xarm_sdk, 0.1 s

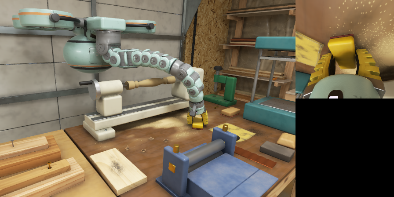R 685 256 24, -5 29 -96, -80 -59 -14, 48. Camera 1260 -514 405, -76 59 -28, 61 79 3
arm.set_servo_cartesian([684.7, 256.4, 24.2, -172.0, 14.9, -51.7])
arm.set_gripper_position(464)

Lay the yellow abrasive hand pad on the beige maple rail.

arm.set_servo_cartesian([684.7, 256.4, 33.2, -172.5, 15.0, -51.9])
arm.set_gripper_position(383)
